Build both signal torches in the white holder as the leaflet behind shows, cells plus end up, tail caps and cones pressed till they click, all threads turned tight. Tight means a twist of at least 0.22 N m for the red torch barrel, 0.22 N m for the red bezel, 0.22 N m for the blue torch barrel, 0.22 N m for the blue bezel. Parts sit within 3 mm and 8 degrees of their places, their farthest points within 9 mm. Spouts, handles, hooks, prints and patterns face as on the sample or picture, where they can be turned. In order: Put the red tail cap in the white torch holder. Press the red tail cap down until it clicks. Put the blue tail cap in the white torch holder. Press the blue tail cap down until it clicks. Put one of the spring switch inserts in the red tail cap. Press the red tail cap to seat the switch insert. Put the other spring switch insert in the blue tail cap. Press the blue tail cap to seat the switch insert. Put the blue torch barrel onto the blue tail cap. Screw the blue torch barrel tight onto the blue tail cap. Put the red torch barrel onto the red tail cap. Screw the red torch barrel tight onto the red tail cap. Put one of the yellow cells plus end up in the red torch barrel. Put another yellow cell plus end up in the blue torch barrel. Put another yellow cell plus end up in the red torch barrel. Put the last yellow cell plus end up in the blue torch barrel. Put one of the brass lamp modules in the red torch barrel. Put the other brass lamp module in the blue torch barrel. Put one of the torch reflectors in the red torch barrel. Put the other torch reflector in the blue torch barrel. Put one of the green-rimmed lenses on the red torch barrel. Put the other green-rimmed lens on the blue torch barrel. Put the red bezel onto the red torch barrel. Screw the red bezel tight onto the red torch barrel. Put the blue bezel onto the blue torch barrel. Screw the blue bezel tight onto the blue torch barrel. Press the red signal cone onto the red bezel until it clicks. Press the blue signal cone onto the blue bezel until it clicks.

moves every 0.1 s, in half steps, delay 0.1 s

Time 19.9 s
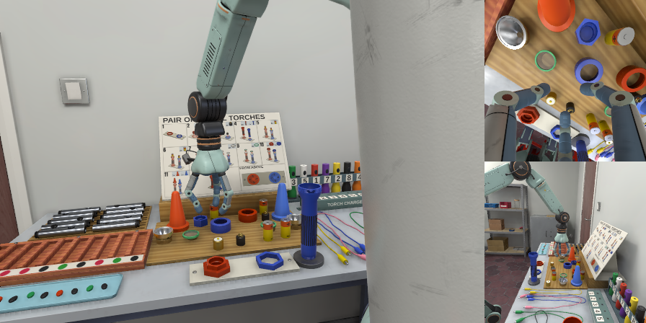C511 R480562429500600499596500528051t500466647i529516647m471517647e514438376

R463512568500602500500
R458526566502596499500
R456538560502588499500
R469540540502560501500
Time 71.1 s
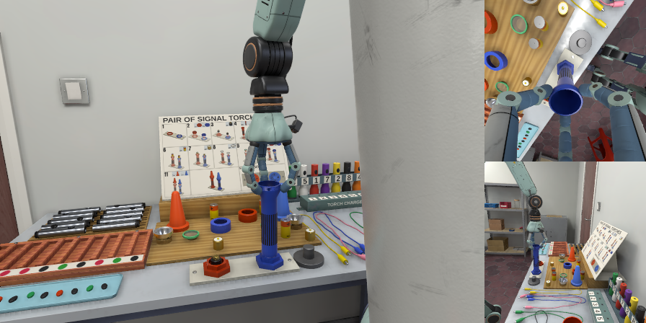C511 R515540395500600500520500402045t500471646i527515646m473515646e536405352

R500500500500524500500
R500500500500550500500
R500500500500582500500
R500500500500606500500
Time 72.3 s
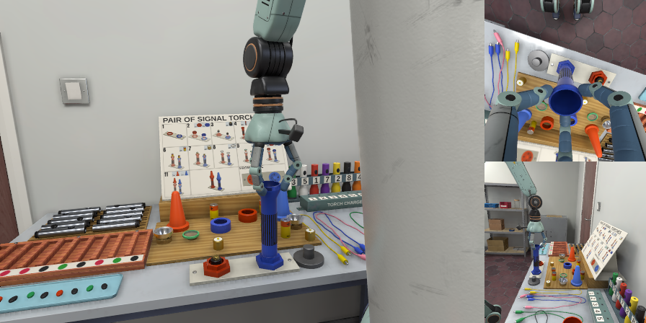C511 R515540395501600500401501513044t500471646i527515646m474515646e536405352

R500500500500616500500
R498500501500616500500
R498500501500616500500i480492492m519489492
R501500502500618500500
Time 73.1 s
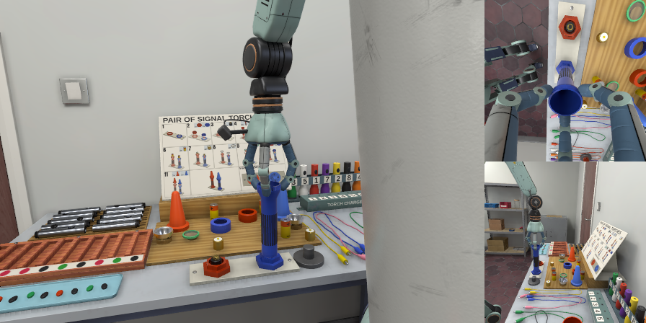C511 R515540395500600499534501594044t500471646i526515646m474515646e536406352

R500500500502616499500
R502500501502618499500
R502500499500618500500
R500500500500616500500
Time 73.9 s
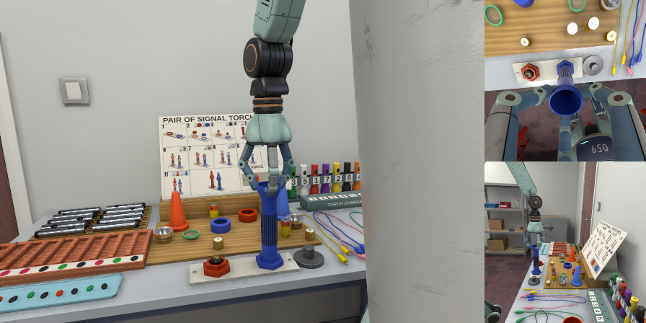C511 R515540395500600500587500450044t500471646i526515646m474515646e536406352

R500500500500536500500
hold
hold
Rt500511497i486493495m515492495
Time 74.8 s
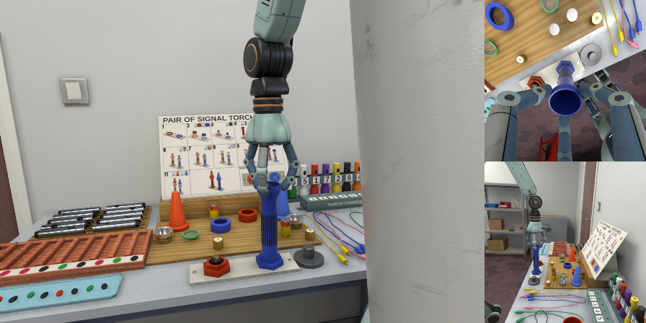C511 R515540395500600500571500429048t500469646i527517646m471515647e536405352

R500500500500414500500
R500500500500394500500t500498500m498501500
R500500500500386500500i501501500
R500500500500384500500
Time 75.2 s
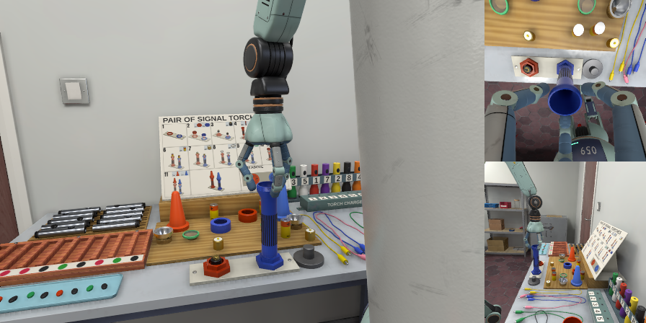C511 R515540395500600499598500483055t500465646i530518646m469518647e536406352

R500500500500384500500t500499500
R500500500500386500500i501500500
R500500500500384500500
R500500500500386500500
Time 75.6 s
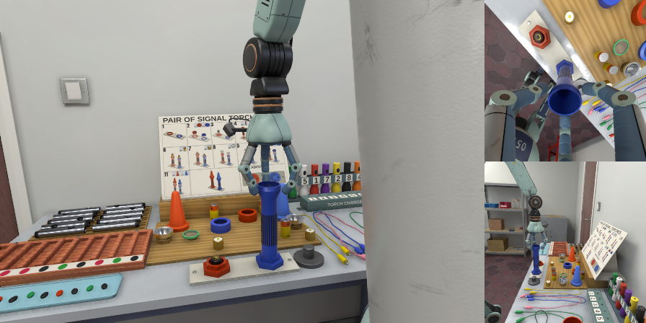C511 R515540395500600500576500565057t500464646i531518646m468518647e536406352

R500500500500388500500
R500500500500386500500
R500500500500384500500
R500500500500386500500
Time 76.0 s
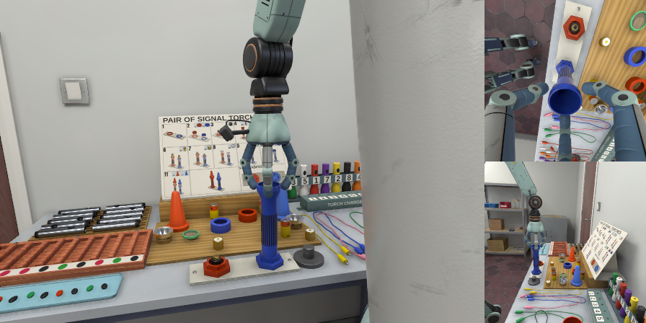C511 R515540395500600500500500600057t500463646i532518646m468518647e536405352

R500500500500386500500
R500500500500386500500
R500500500500384500500
R500500500499384498500
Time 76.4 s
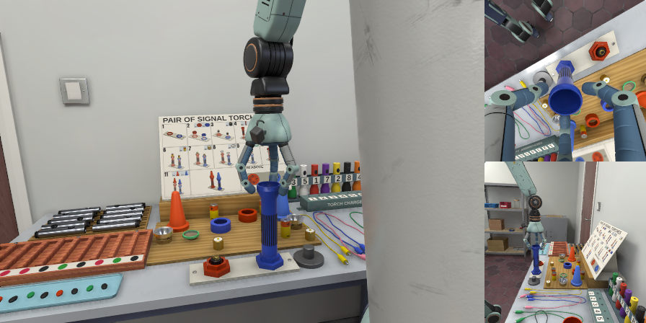C511 R515540395500600500424500565057t500463646i532518646m468518647e536405352

R500500500499384498500
R500500500500386500500
R500500500500384500500
R500500500500386500500
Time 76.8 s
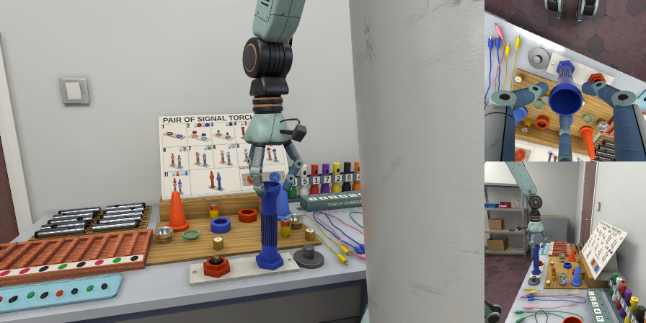C511 R515540395500600500401500483057t500463646i532518646m468518647e536405352

R500500500500386500500
R500500500500386500500
R500500500500386500500
R500500500500390500500
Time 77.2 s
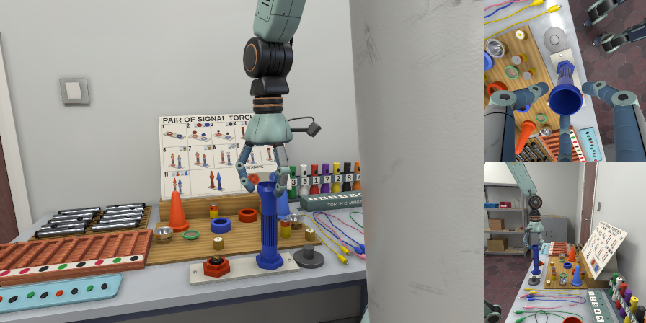C511 R515540395500600500450500414057t500463646i532518646m468518647e536405352

R500500500500410500500
R500500500500436500500
R500500500500464500500
hold
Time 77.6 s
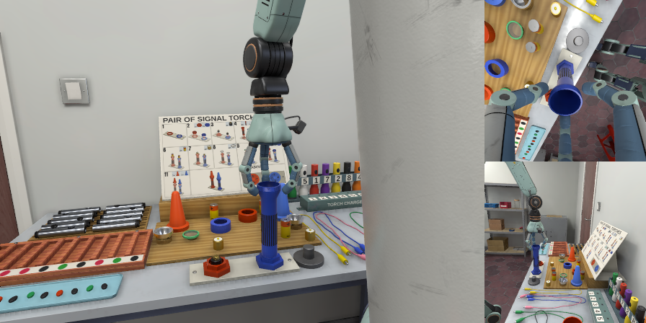C511 R515540395500600500515500401057t500463646i532518646m468518647e536406352

hold
R500500500500500500500t500505500i496498500m505498500
hold
Rm505498500
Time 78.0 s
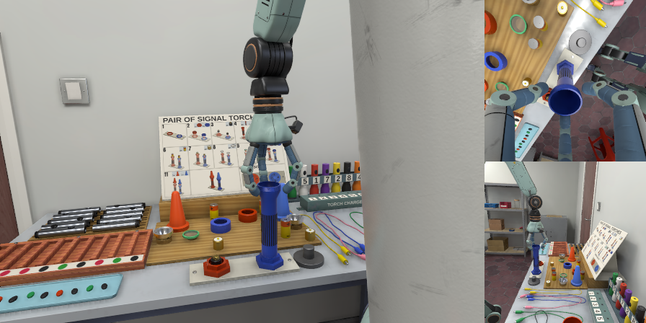C511 R515540395500600500520499402056t500464646i531518646m469518647e536406352

Rt500504500i496498500m504497500
Rt500504500i496498500m502499500
Rt500499500i496498500m500499500
Rt500503499i496497499m506496498
Rt500509497i489493496m513492495
Rt500516494i483490492m520488491
Rt500516494i481490492m520489491
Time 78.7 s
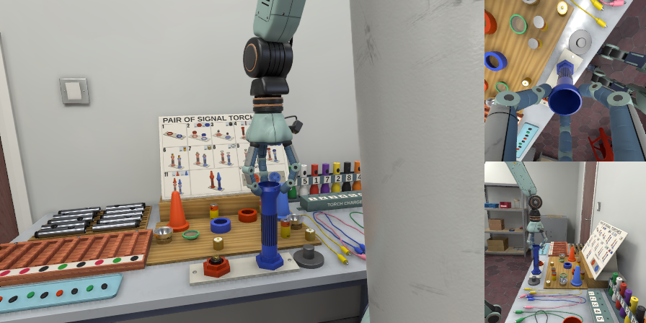C511 R515540395500600500520499402045t500469646i526515646m474515647e536406352

R500500500500504500500i482490492
R500500500500524500500
R500500500500550500500m519488491
R500500500500582500500
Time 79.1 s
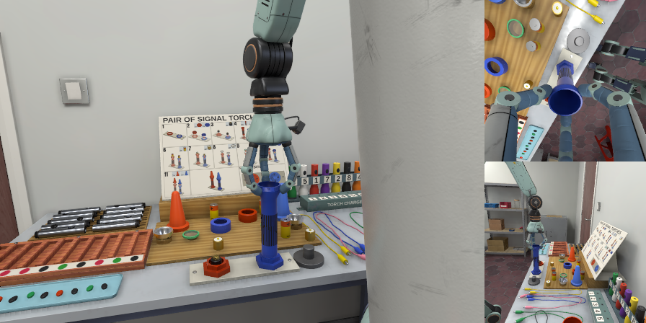C511 R515540395500600500507499400044t500470646i526514646m475516646e536406352

R500500500500606500500
R500500500500614500500
R500500500500616500500
R500500500500614500500i481491492m518487492
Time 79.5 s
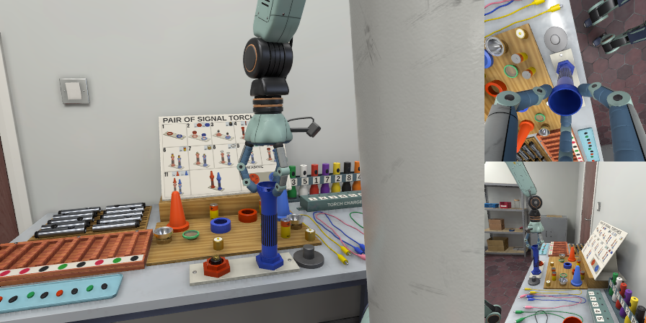C511 R515540395500600500434500425044t500470646i526514646m475516646e536406352

R500500500500614500500
R500500500500616500500
R500500500500618500500
R500500500500618500500
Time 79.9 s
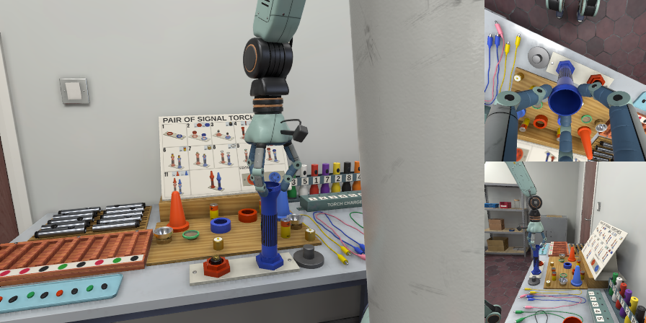C511 R515541395500600500400500503044t500470646i526514646m475516646e536406352

R500500500500618500500i481492492m517486492
R500500500500620500500
R501500502500616500500
R501500502500618500500
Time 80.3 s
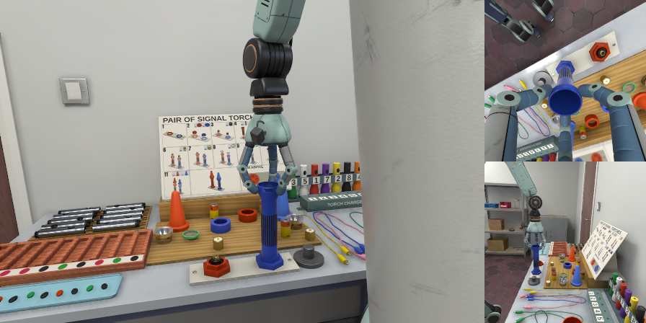C511 R515541395501600500439501579044t500470646i525515646m474515646e536406352

R500500500500618500500
R500500500500618500500
R500500500500616500500
R502500499500616500500
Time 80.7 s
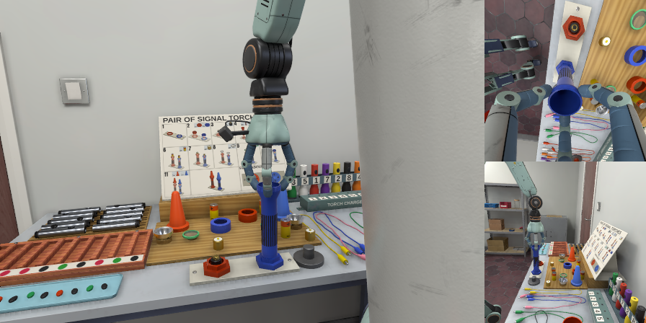C511 R515541395501600499523501597044t500470646i525515646m474514646e536406352

R502500499500616500500
R500500500500616500500i483490492m519489492
R500500500500616500500
R500500500500618500500
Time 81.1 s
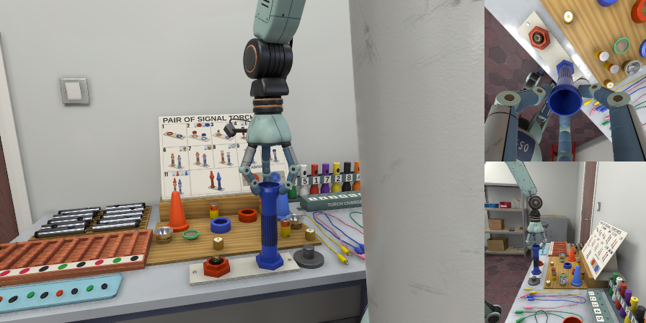C511 R515541395500600499590500544044t500470646i525515646m474515646e536406352

R500500500500618500500
R500500500499616498500
R500500500499614498500
R500500500502592499500
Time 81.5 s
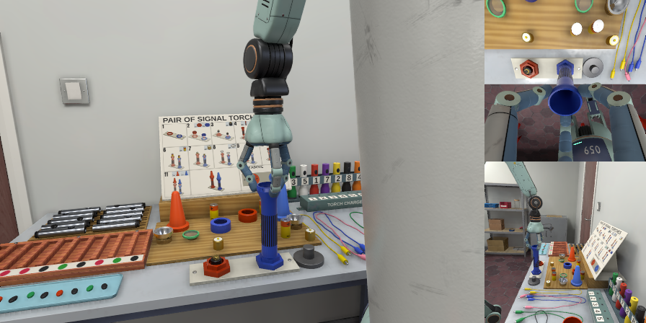C511 R515541395500600499591499458044t500470646i526514646m474516646e536406352

R500500500502566499500
R500500500500534500500
Rm518487492
R500498500500502500500
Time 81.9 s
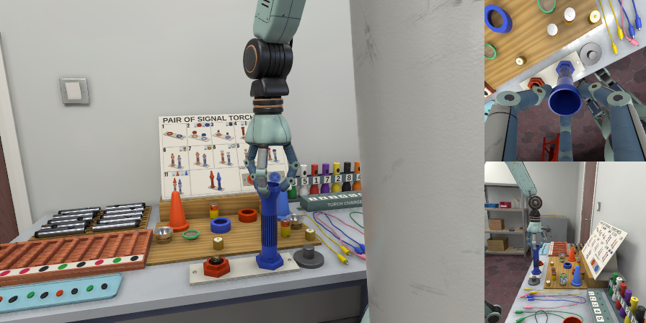C511 R515541395500600500566499425044t500470646i526514646m474516646e536406352

hold
R500500500
Rt500511497i486493495m514490495
R500500500500498500500t500504499i495498499m505496499
Rt500499500i501500500m499501500
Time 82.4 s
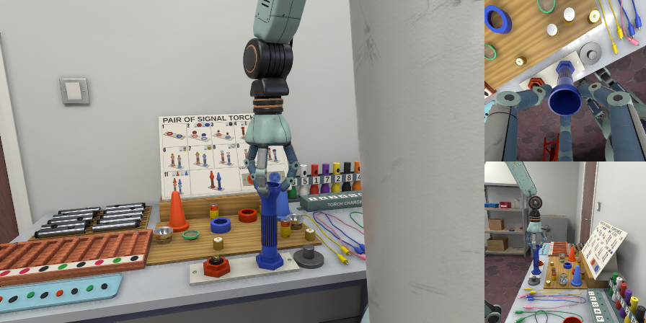C511 R515541395500600500566500425044t500470646i526515646m474515646e536406352

R500500500500494500500t500497500i503501500m498502500
R500500500500486500500t500496500i504502500m496502500
R500500500500464500500
R500500500500440500500m497502500
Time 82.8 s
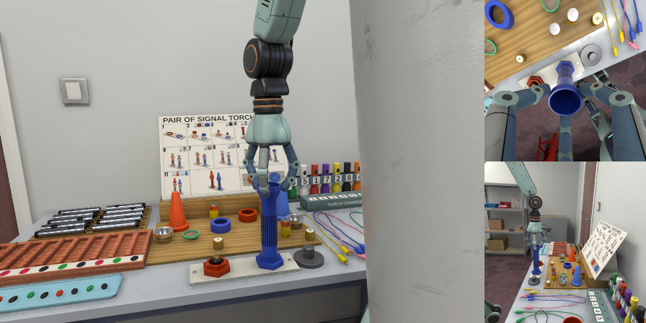C511 R515541395500600500573500431051t500466646i529516646m471517647e536406352

R500500500500412500500t500499500i502501500m498501500
R500500500500394500500t500499500
R500500500500388500500t500499500i501501500
R500500500500386500500t500499500
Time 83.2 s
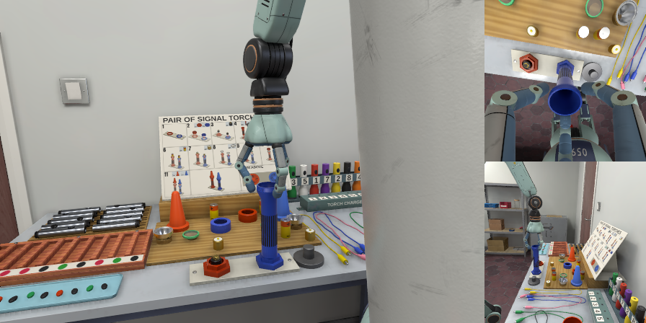C511 R515541395500600500600500493056t500464646i531517646m469518647e536406352

R500500500500382500500
R500500500500384500500
R500500500500384500500
R500500500500386500500
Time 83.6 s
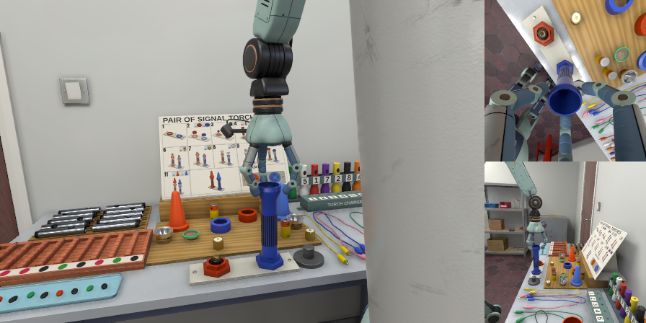C511 R515541395501600500568500573057t500464646i531518646m469518647e536406352

R500500500500384500500
R500500500500384500500
R500500500500386500500
R500500500500386500500
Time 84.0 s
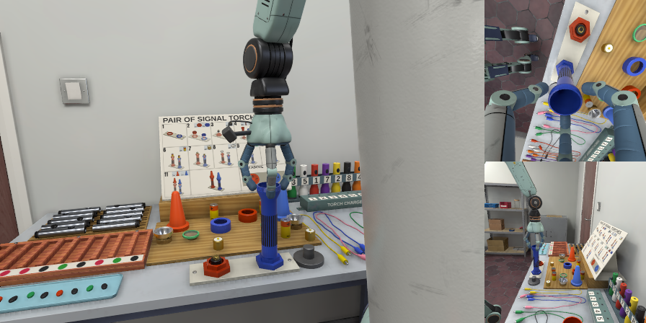C511 R515541395500600500487500599057t500464646i531518646m469518647e536406352

R500500500500384500500
R500500500499384498500
R500500500499384498500
R500500500498386501500
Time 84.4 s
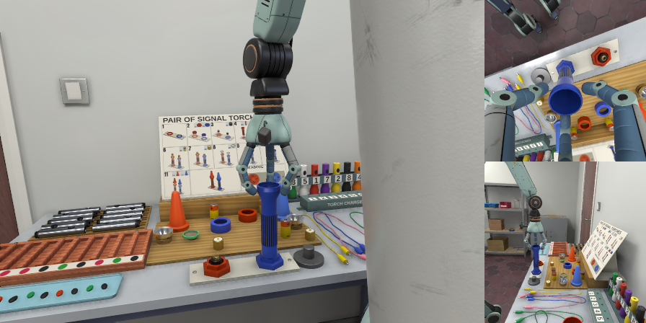C511 R515541395501600500415501553057t500464646i531518646m469518647e536406352

R500500500498386501500
R500500500500388500500
R500500500500408500500
R500500500500436500500
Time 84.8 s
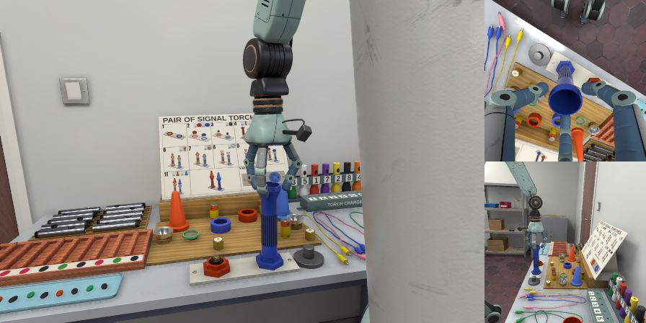C511 R515541395500600499404500472057t500464646i531518646m469518647e536406352

R500500500500464500500
hold
hold
hold
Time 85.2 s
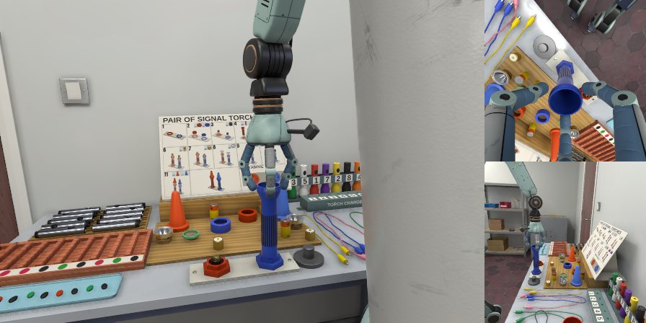C511 R515541395501600499413500451057t500464646i531518646m469518647e536406352

Rt500504500i496498500m505497500
hold
Rt500504500
Rt500504500i496498500m505497500
Rt500504500i496498500m501499499
Rt500499500i499500500m501499499
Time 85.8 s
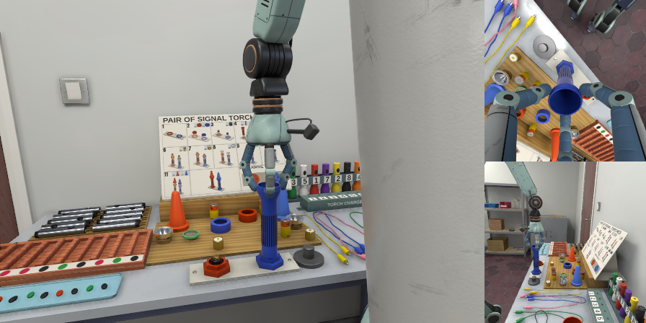C511 R515541395501600499412500452047t500469647i528516647m473516647e536406352

Rt500505499i493496498m509495497
Rt500511496i486492494m516490494
Rt500516494i481489491m521488491
hold
R500500500500512500500i481490492
R500500500500536500500
R500500500500564500500
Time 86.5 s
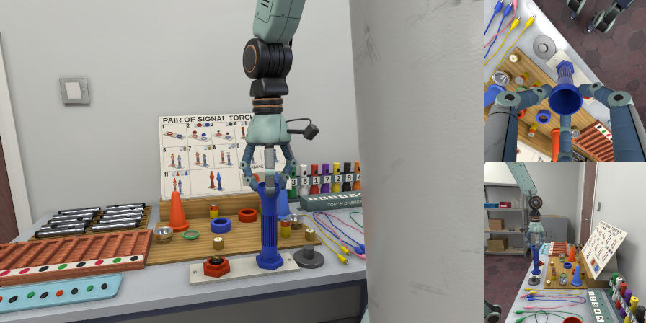C511 R515541395501600499411500455044t500470646i527515646m474515646e536406352

R500500500500590500500
R500500500500604500500
R500500500500612500500
R500500500500612500500
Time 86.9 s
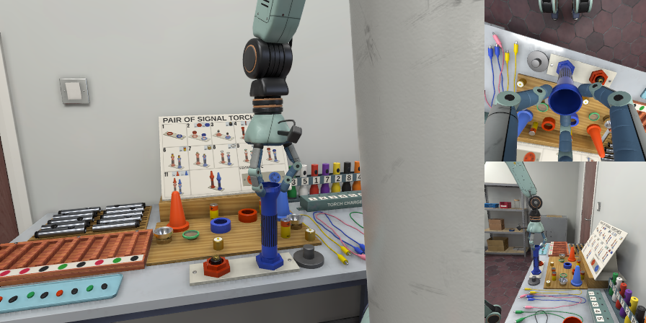C511 R515541395501600500401501516044t500470646i527515646m474515646e536406352

R500500500500612500500
R500500500500602500500t500514495i478493492m516485492
R499500498500578500500i477496492m513483493
R500500500500548500500i476501492m511478492
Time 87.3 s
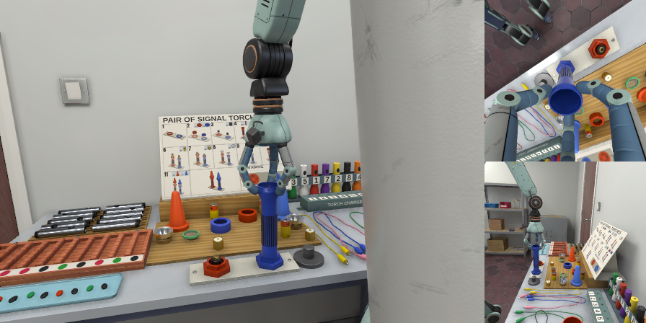C511 R515541395501600500443501582044t500470646i529509646m479521646e536406352

R500500500500522500500i477502492m510476492
Ri477503493m509474492
Ri476504493m508473492
Ri476505493m508472491
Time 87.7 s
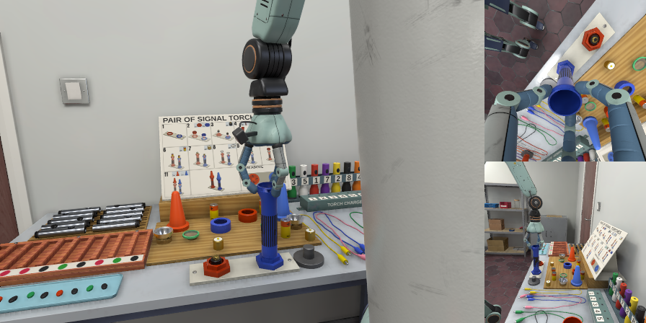C511 R515541395501600499461501592044t500470646i528509645m479522646e536406352

Rt500507498i488501497m508489496
Rt500501500i500499500m501501500
Rt500498500i502499500m499502500
Rt500496500i503501500m496502500
Rt500494500i504505500m492501500
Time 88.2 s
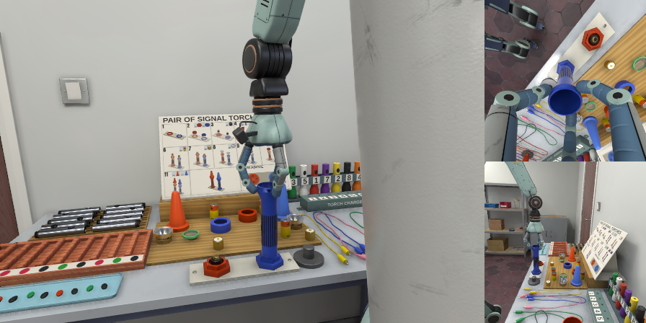C511 R515541395501600499462501592048t500468646i530509646m479524646e536406352

Rt500494500i504507500m490498500
Rt500498500i502507500m492496500
hold
Rt500501500i499503500m498497500
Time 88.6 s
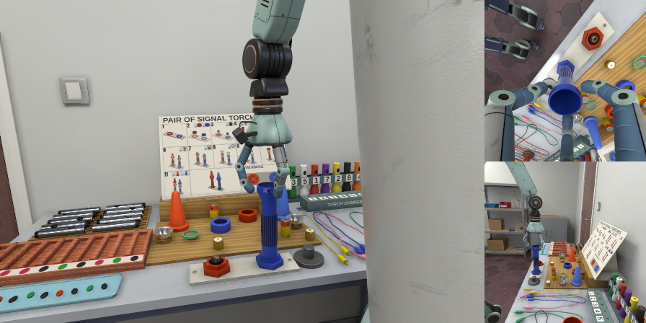C511 R515541395501600499463501593059t500462646i533516646m469521646e536406352

Ri499502501m499498501
hold
hold
R500482500
R502462501
